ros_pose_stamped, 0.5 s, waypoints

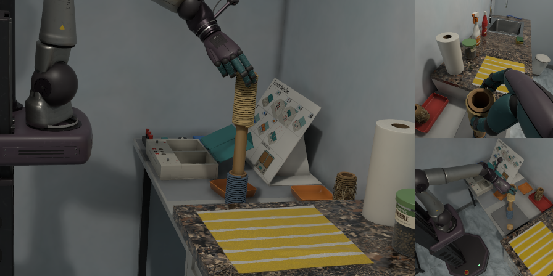R 533 -91 423, 55 2 -83, 4 -100 0, 50, tips 15 14 124, 24 79 125, 6 78 125, -10 43 56, -22 42 51. Base. Camera -32 -1716 788, 27 92 -30, 96 -26 8
pose: {position: {x: 0.5330, y: -0.0907, z: 0.4230}, orientation: {x: -0.957, y: -0.018, z: -0.288, w: 0.004}}
gripper: {position: 0.0499}
thumb: {thumb_x: 0.0152, thumb_y: 0.0137, thumb_z: 0.1245}
index: {index_x: 0.0239, index_y: 0.0787, index_z: 0.1254}
middle: {middle_x: 0.0056, middle_y: 0.0784, middle_z: 0.1255}
ring: {ring_x: -0.0100, ring_y: 0.0434, ring_z: 0.0558}
little: {little_x: -0.0218, little_y: 0.0415, little_z: 0.0511}
base: {forward: 0.0000, left: 0.0000, turn_left: 0.000}

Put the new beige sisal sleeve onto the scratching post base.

pose: {position: {x: 0.5328, y: -0.0907, z: 0.4169}, orientation: {x: -0.957, y: -0.018, z: -0.288, w: 0.005}}
gripper: {position: 0.0355}
thumb: {thumb_x: 0.0166, thumb_y: 0.0429, thumb_z: 0.1183}
index: {index_x: 0.0227, index_y: 0.0648, index_z: 0.1234}
middle: {middle_x: 0.0054, middle_y: 0.0615, middle_z: 0.1211}
ring: {ring_x: -0.0103, ring_y: 0.0428, ring_z: 0.0559}
little: {little_x: -0.0211, little_y: 0.0406, little_z: 0.0520}
base: {forward: -0.0001, left: 0.0001, turn_left: 0.000}
